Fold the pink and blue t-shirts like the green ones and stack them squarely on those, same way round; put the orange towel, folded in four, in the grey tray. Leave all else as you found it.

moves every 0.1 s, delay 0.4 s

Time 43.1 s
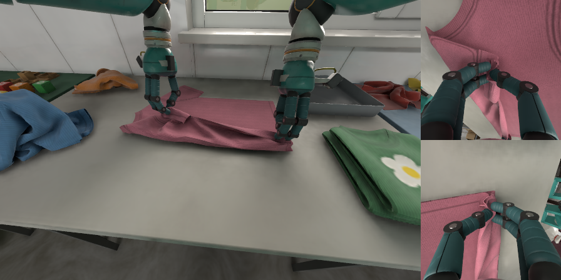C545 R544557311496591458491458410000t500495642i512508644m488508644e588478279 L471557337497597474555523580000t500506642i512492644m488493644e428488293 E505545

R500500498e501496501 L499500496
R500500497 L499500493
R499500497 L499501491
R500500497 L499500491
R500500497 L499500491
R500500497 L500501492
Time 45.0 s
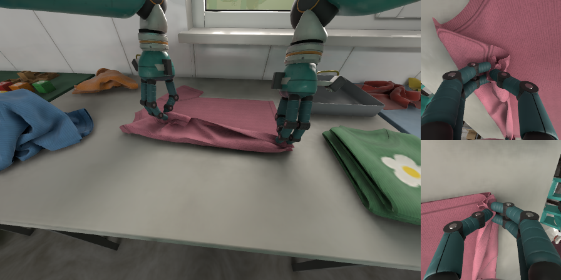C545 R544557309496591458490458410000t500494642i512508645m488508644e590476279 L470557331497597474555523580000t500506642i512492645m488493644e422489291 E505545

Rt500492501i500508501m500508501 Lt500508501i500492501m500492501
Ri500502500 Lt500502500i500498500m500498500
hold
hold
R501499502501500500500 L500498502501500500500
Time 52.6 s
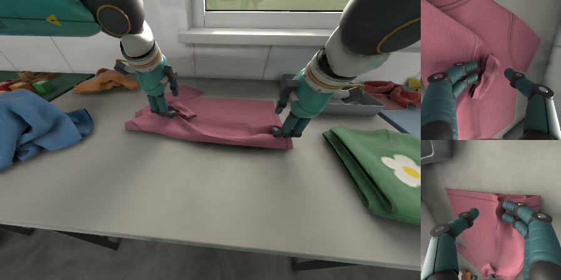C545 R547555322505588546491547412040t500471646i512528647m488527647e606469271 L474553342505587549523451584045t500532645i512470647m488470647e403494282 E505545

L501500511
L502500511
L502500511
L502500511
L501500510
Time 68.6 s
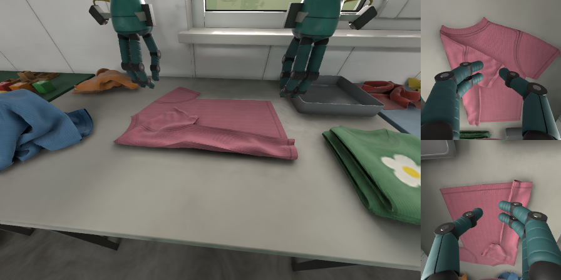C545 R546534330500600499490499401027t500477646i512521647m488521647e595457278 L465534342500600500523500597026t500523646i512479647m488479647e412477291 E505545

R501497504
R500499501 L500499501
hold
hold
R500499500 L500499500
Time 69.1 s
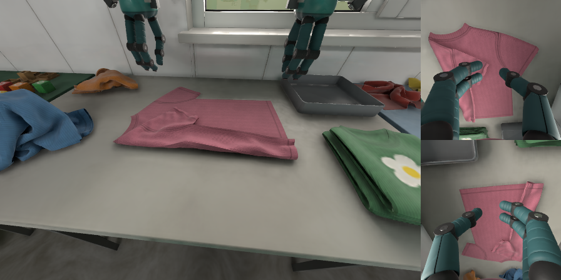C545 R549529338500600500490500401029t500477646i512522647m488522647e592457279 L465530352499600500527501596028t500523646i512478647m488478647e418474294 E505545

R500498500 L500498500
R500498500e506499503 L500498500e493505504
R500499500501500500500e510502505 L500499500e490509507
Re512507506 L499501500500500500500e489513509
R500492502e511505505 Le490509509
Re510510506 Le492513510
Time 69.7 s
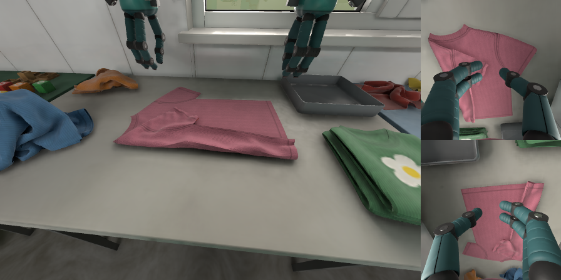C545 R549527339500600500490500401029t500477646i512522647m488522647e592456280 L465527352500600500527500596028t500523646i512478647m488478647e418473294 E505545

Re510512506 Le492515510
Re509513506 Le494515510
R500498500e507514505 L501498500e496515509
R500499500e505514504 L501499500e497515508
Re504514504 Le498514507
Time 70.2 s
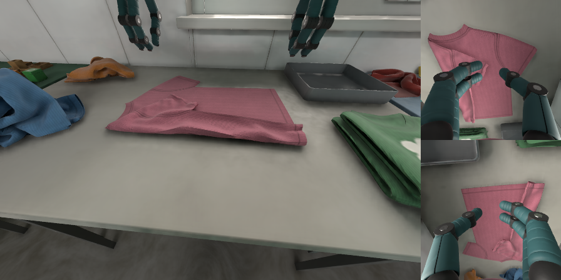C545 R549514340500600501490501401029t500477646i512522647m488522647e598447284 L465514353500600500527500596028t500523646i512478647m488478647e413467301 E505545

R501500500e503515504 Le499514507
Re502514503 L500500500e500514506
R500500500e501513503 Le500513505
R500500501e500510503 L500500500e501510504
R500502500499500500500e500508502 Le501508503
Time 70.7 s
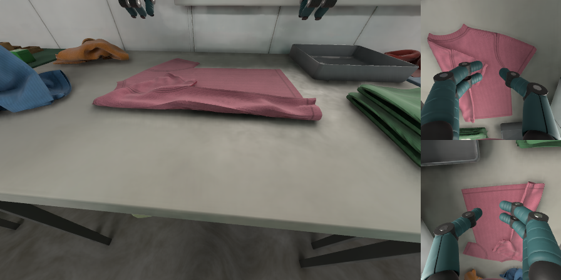C545 R549500341500600501490501401029t500477646i512522647m488522647e602441288 L465500355500600500527500596028t500523646i512478647m488478647e411461307 E505545

R500501500e500505501 L500501501e501505502
Re500505501 L500503500e500504502
hold
hold
hold
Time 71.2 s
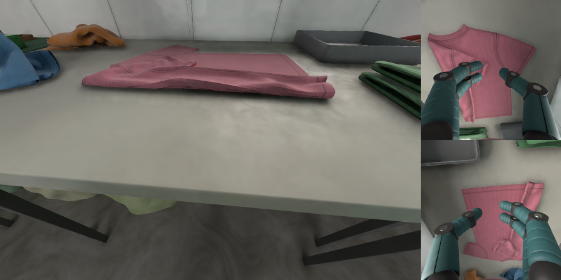C545 R549493342500600500490500401029t500477646i512522647m488522647e602439290 L465493356500600500527500596028t500523646i512478647m488478647e412459310 E505545

hold
hold
R500502502 L501502503499501500500
R500504504 L502504506499502500500e504497501
R500508507 L503508511500504500500e504492501
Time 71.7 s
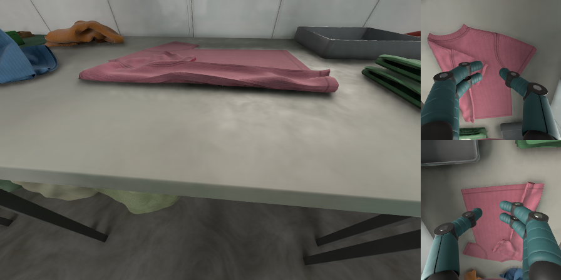C545 R549492342500600500490500401029t500477646i512522647m488522647e602438290 L465492356500600500527500596028t500523646i512478647m488478647e412458310 E505545

R500512510 L504511517500505500500e508491502
R500515513 L505514521500506500500e514495505
R500515515 L506514524500508499500e517498506
R501516515 L506516524500508500500
R500515515 L507515524501508500500
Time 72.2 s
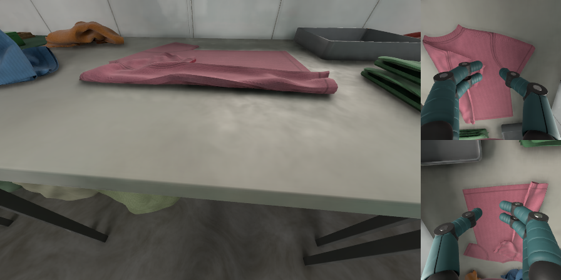C545 R549497346500600500490500401029t500477646i512522647m488522647e601441292 L467497362500600499534501594028t500523646i512478647m488478647e415456311 E505545

R500515515 L507515525501508500500
R500516515 L506516524500508500500
R501519514 L506518522501508500500
R501521512 L505520519501507500500
R500521509 L505522515501505500500
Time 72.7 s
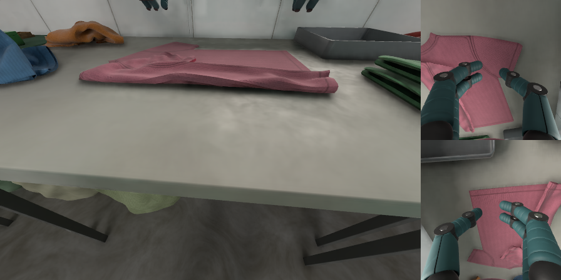C545 R550503353500600499490499401029t500477646i512522647m488522647e596445295 L470504374500600499546501589028t500523646i512478647m488478647e427456314 E505545

R500520507 L504520510501503500500
R500515505 L503515506500502500500
R500509502 L502509504
L501504502
R500501500
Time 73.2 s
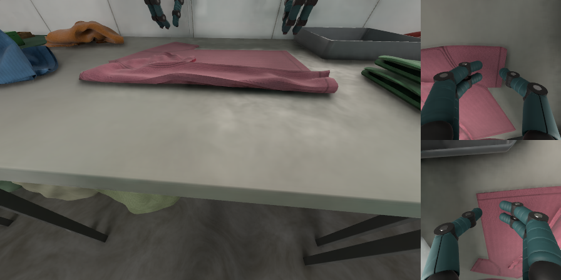C545 R550514359500600500490500401029t500477646i512522647m488522647e592451298 L473514383500600499556500583028t500523646i512478647m488478647e440460316 E505545

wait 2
E500498
E500481
E500452
E500421
L500500500500501500500 E500403
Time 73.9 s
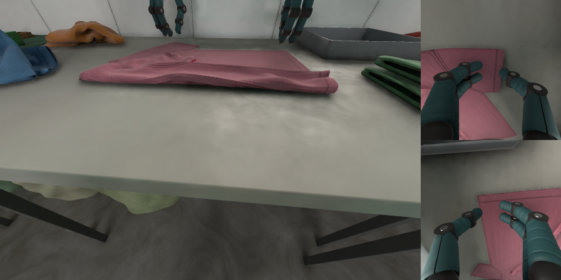C545 R550516360500600500490500401029t500477646i512522647m488522647e592453298 L473516384500600499556501583028t500523646i512478647m488478647e443460316 E505545

E500405
E500428
hold
hold
hold
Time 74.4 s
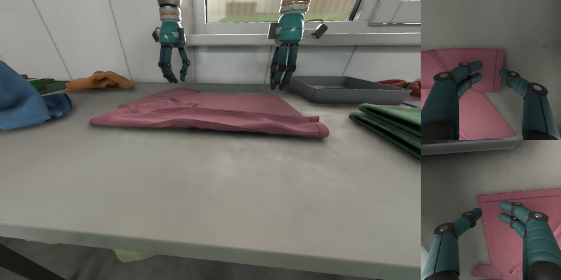C526 R550523358500600500490500401029t500477646i512522647m488522647e592460296 L473524382500600499557500582028t500523646i512478647m488478647e443467314 E505526

hold
hold
hold
hold
R500502500 L500502500
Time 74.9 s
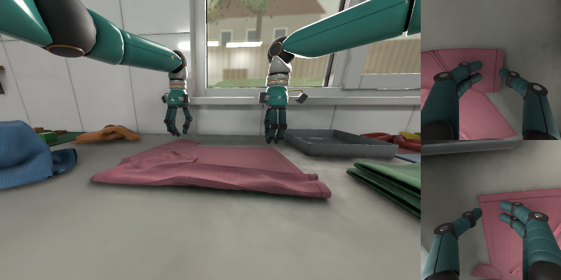C515 R550528358500600500490500401029t500477646i512522647m488522647e591464296 L473528382500600499557500582028t500523646i512478647m488478647e443472314 E505515

R500503500 L500503500
R500506500 L500506500
R500509501 L500508500
R500511501 L500510501
R500512500 L500511501
R500512500e499502500 L499511501
R500510500 L499509501
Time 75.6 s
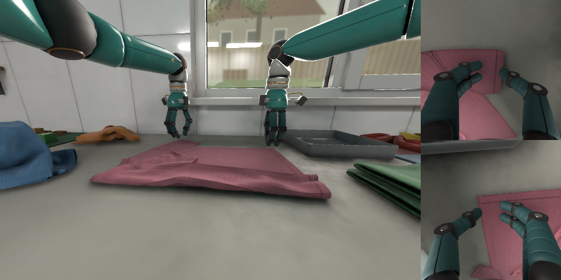C515 R550531358500600500490500401029t500477646i512522647m488522647e591466296 L473531382500600499557500582028t500523646i512478647m488478647e443473314 E505515

R499506500 L500507500
R500505500 L500505500
Lt500501500
hold
hold
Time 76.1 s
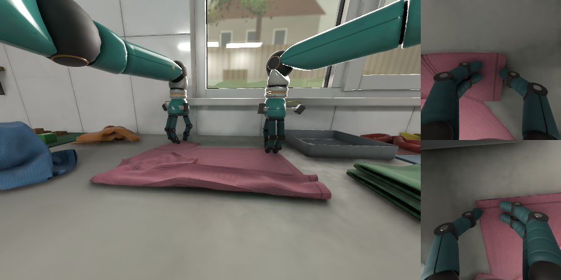C515 R550535358500600500490500401028t500477646i512522646m488522646e591467297 L473535382500600500557500582027t500523646i512478647m488478647e445475314 E505515

Ri500501501 Li500499500
Rm500501501 Lt500501500
R500505500t500502499 L500504500t500499500i500501500m500501500
Rt500505499i500498500m500498500 Lt500496499i500503499m500503499
R500505499t500509497i500495499m500495499 L499504499t500491497i500507498m500507498
R500505498t500513495i500491497m500491497 L499504499t500486495i500511497m500511497
Rt500516493i500488496m500487496 L499503499t500482492i500514495m500514495
R501503499t500511496i500491498 L499502499t500486495i500511497m500512497
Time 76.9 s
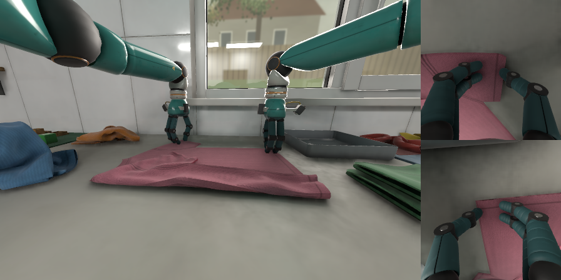C515 R550535358500600500490500401024t500480645i512521646m488521646e591468297 L473535382500600500557500582024t500521645i512480646m488479646e445475314 E505515

R501502499t500508498i500493499m500492499 L499501499i500508498
R500501498t500504500 L499500499t500496500i500505500m500504500
Ri500496500 L499501498t500497500
R500502498t500503500m500497500 Lt500497500i500503500m500503500
R500502498t500507497i500494498m500494498 L499502498t500493497i500507498m500507498
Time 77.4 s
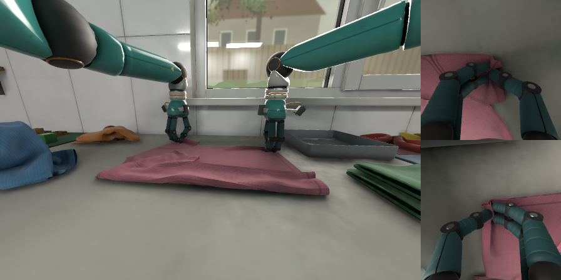C515 R550536357500600500490500401000t500494640i512510643m488509643e592468296 L473536381500600499557500582000t500506640i512491643m488491643e442476313 E505515

R500502497t500516492i500487495m500488495 L498502498t500485492i500513495m500513495
R500502496t500517491i500487495m500487494 L497502497t500484491i500514494m500514494
R500502496 L498502497
R500502497i500486494m500487494 L498502497t500484491i500513494m500513494
hold
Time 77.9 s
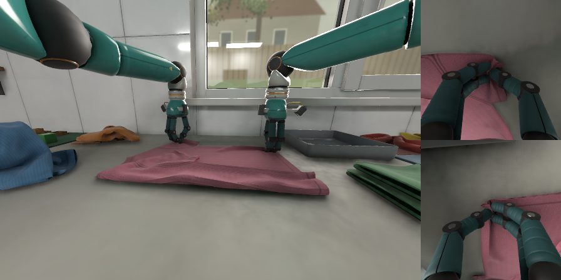C515 R550536356500600500490500401000t500495641i512508643m488507644e592467296 L472536380500600499557500582000t500506641i512493643m488493644e440476313 E505515

hold
Rt500517491
hold
hold
R501502499m500486494 L500499500
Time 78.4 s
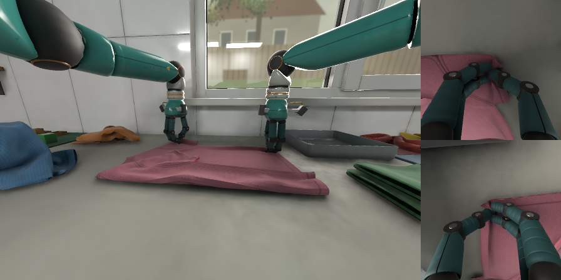C515 R550536355500600500490500401000t500495642i512508644m488507644e593467296 L471536379500600499557500582000t500505641i512494644m488493644e437477313 E505515

R501501499500500500500t500517490i500485494 L500495500500499500500
R500499498501500500500 L499489498501498500500t500484491
R500496497503500500500 L499483495502497499500
R500494495505500499500t500518490i500485493m500486493 L499479490503495498500
R500493494507500499500 L499479485504493497500t500484491m500514494
R499493492508500500500m500485493 L499480482505491497500
R499493491509500500500 L498483480505490497500i500514494
R499494490510500499500i500484493 L498485478505489496500t500483491
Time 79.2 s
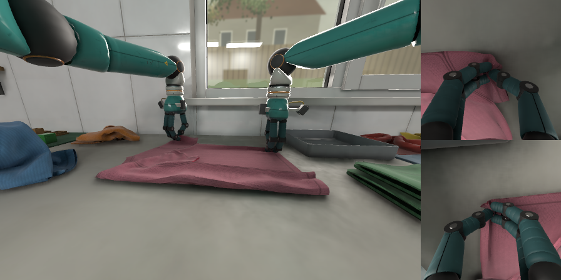C515 R550535354500600503490503401000t500495642i512508645m488507644e596466294 L471530378501600501554498584000t500505641i512494644m488493644e430474312 E505515

R499495490510500499500 L498487476506488496500
R499496490511500499500 L498489475506487496500m500514493
R500497489512500499500t500519489 L499491474506487495500t500483490i500515493m500515493
R499497488512500499500i500484492m500485493 L499494473506487495500
R499497488512500499500e509494492 L498496473507487496500
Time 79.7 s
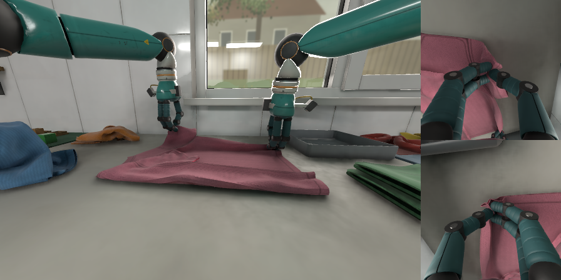C515 R549531349502598522490522403000t500495643i512507645m488506644e604463289 L470520366506599514535485592000t500505642i512494644m488493644e412472308 E505515

R499498489512500499500 L498498472507486496500t500482490
R499499489512500499500 L499499472507486495500
R499501488512501499500 L499503473506486495500
R499500489512501499500 L498505474506487495500i500516492m500516492
R499501489511500499500 L498508474506487496500
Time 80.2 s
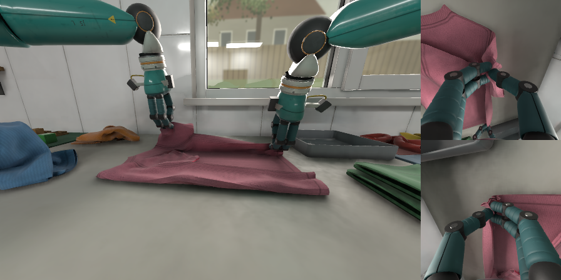C515 R549529344504590544491544411000t500495643i512507645m488506645e610461284 L469517352508595529509470595000t500505642i512494644m488494645e398472300 E505515

R499502489511500499500 L499511475506487496500
R500504491510500499500 L499515478506489496500
R500505492509500499500 L499518481505490497500
R499504494506500499500 L499519486503493498500
R499505496504500499500 L500519491502496499500
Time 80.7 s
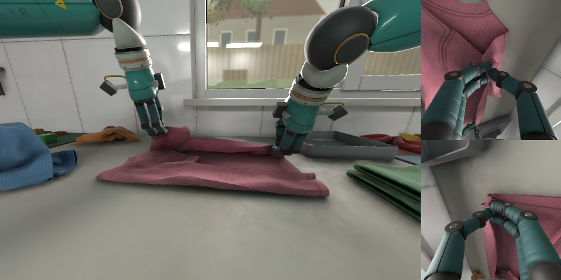C515 R548529338506578562492563423000t500495643i512507645m488506645e613464282 L468520338507590543483459589000t500504642i512494645m488494645e392475295 E505515

L500514495501498499500
R500503499 L500509498
hold
R500501500
hold
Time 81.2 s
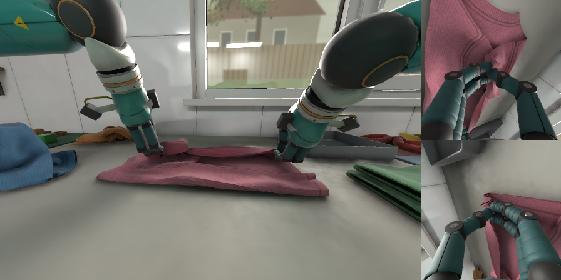C515 R548531336508571570493571430000t500495643i512507645m488506645e613468282 L468529331506587549471454584000t500504642i512494645m488494645e390481294 E505515

hold
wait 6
R500497503 L499499503
R501494505t500515491i500487494m500488494 L498497507t500486492i500513494m500512494
R501495505t500501498i500499498m500500498 L498496507t500500499i500501499m500500499
R501496504t500492502i500505501m500506501 L498497505t500508502i500494501m500494501
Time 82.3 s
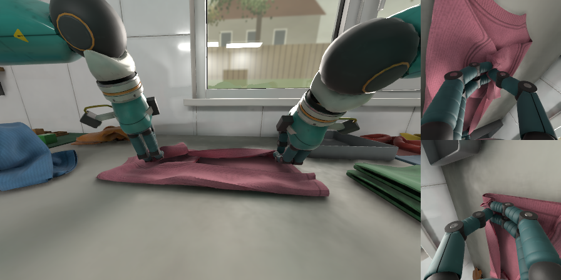C515 R548532336508571570493571429000t500495643i512507645m488506645e613468282 L468530331506587549471454584000t500504642i512494645m488494645e390481293 E505515

R500497504t500481503i500515502m500516502 L498498503t500519503i500483502m500484502
R500497503t500479503i500517502m500518502 L499498503t500522503i500481502m500482502
Rt500487501i500511501m500512501 Lt500513501i500488501m500489501
R500499501t500496500m500504500 L500500501t500504500i500496500
Rt500501500 Lt500499500
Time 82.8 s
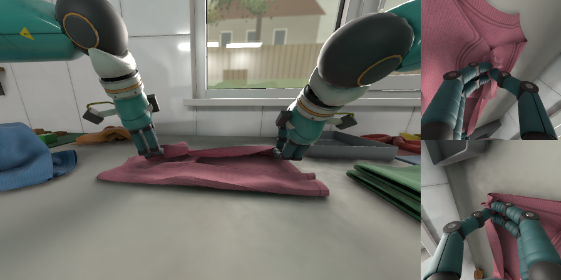C515 R548529338508571570493571429008t500487644i512512646m488512645e613466282 L467529334506587549471454584008t500512644i512488646m488488646e390480293 E505515

R500500500 Li500501500
hold
R500500499
R500498497 L500497498
R500495495 L500494495
R499490491 L500488491
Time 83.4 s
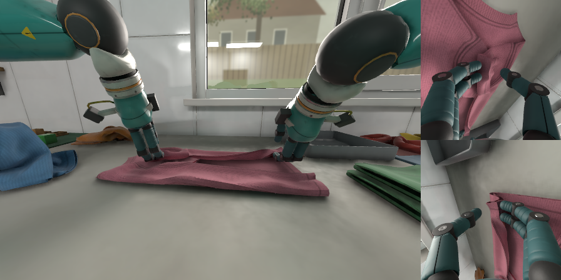C515 R548529338508571570493571430030t500476645i512523647m488523646e613466282 L467528335506587549471454584030t500524645i512477647m488477647e390480293 E505515

R499487488i500499500 L500484489t500499500i500501500m500501500
R499485492495500501500m500499500 L501483494497502501500
R500486498490500501500m500501500 L502485503494504502500
R501488506487500501500t500504499i500497499m500498500 L501489511491505503500t500496499i500503499m500503499
R501490510485500501500t500502500i500498500 L501492515490506503500t500498500i500502500m500502500
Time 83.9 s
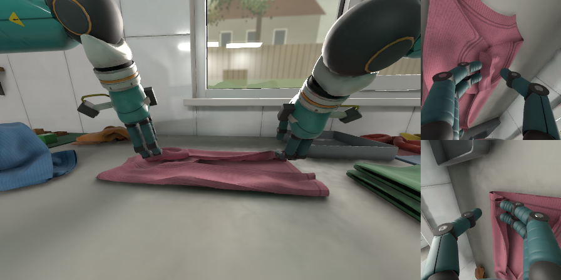C515 R548525335507571570493571430030t500476645i512523647m488523646e614464281 L467524331506587549471454584030t500524645i512477647m488477647e389478293 E505515

R501490511484500501500t500504499i500497499m500497499 L501492516490507503500t500497499i500502499m500503499
R500491511484500502500t500501500i500499500m500498500 L501493516491507503500t500500501i500501500m500501500
R501491512484500502500t500503500i500498500m500498500 L501493516491506503500t500498500i500502500m500502500
R501491512484500501500t500500501e489491508 L502493516490506503500t500499501i500501501e508498507
R501491512484500501500t500502500 L502493517490506503500t500497499i500502500m500502500e515494511
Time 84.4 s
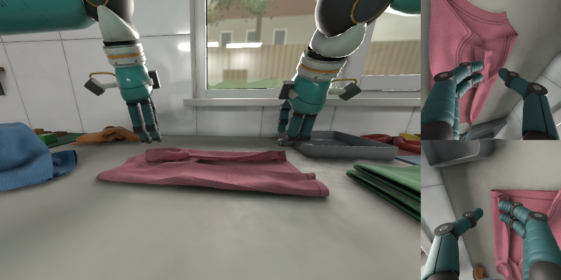C515 R548518337505587548491549413024t500479645i512520646m488521646e613457281 L468517337505594533484468593024t500521645i512480646m488480646e393474296 E505515

R501492512484500502500t500506498i500495499m500495499 L501494516491506503500t500499500i500501500
R501493510485500501500t500501500i500500501m500500501 L501495514492506503500
R501492509488500501500t500503500i500498500m500498500 L501493513493505503500
R500496506492500501500t500497501i500501501m500501501e490497505 L500497509495503502500
R500497504495500501500 L500498505497502501500
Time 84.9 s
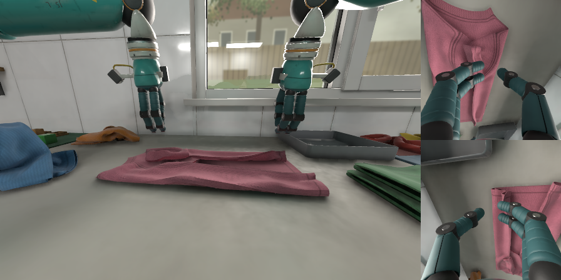C515 R549513343502598520489520403017t500483644i512517646m488518646e607453286 L468513345503599515496485599020t500519645i512482646m488482646e400471302 E505515

Ri500501500 L500499502
hold
hold
hold
R501501500498500500500t500499500 L501501499499500500500t500501500m500499500
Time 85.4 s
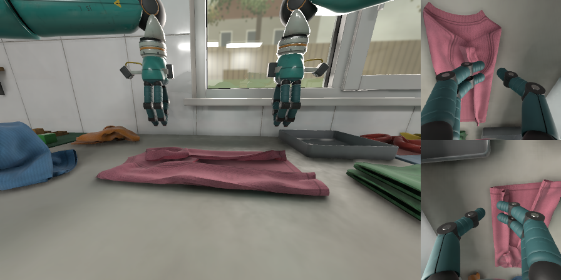C515 R549512345501600509490509401020t500481645i512518647m488519647e602453289 L468512348501600508501492600020t500519645i512482646m488482646e406470305 E505515

R501503499496500500500t500497500i500502500m500502500 L502503499497500501500t500503500i500498500m500497500
R500505498493500500500 L503505498493499501500
R500507497490500501500t500496500i500504500m500504500 L505507497490498501500t500504500i500496500m500496500e512498506
R500509496487500501500 L506508496487497502500e514494506
R501510495486499501500t500496500i500505500m500504500 L506509495486497502500t500504500i500495500m500496500e517494507
R501510495485500502500m500503500 L507510495485497502500e519495507
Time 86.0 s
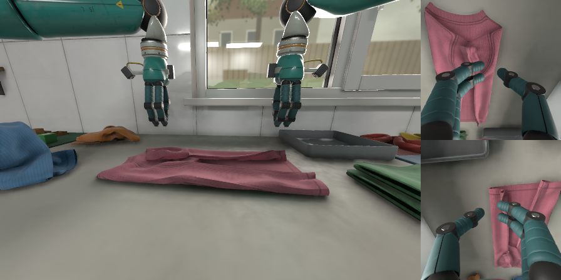C515 R549513345501600505490505401023t500479645i512519647m488519647e601454290 L469513348500600505501495600023t500521645i512481646m488481646e408470306 E505515

R501511495485500502500t500496500i500504500m500504500 L506511495485497502500t500504500i500496500m500496500e520496507
R501511496485500501500t500496500i500504500m500504500 L506511495485498502500t500504500i500497500m500496500e521497507
R500510496486500501500 L506510495486498501500e520498506
R500512496490500501500t500499500 L503512495490498501500
R500512497 L501511495i500499500
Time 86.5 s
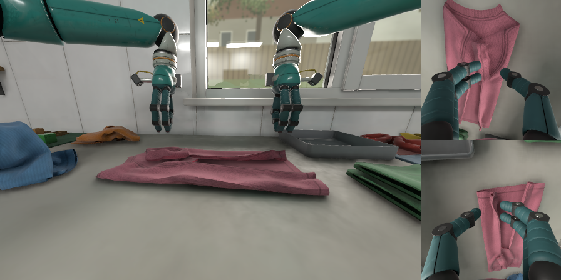C515 R549518342497598479490479403033t500474645i512524647m488524647e594459295 L472518345497598479495521598033t500526645i512475646m488476646e417467310 E505515

R500514497 L500514495
R500513498 L500512495
R500510497 L499510493
R499507496 L498507491
R499504495 L497503488
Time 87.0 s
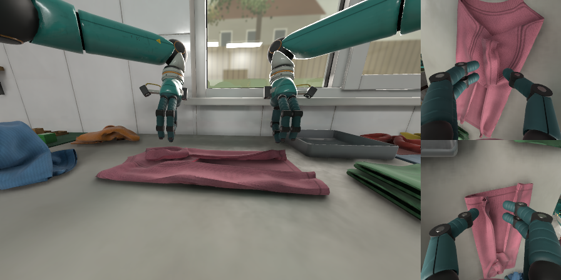C515 R549524339496593463490462408040t500471645i512528647m488528647e590464297 L474523341496593462492537592039t500529645i512473646m488472646e422469311 E505515

R499502494 L498501487
R500502493 L498500486
R500502493 L498500486
R500501493 L497500487
R499500494 L497500487
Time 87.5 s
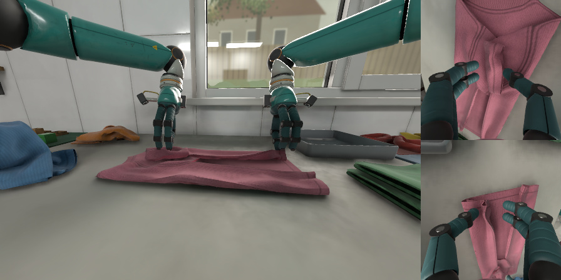C515 R549528337496593463490463408040t500471645i512528647m488528647e592466296 L473527337496593463492537593040t500529645i512472646m488472646e418470310 E505515

R499501494 L498500487
R499501494e503497499 L498500487
R499501493e503497499 L497500487
R500501493e503497499 L496500487
R500502493e504499498 L497500487
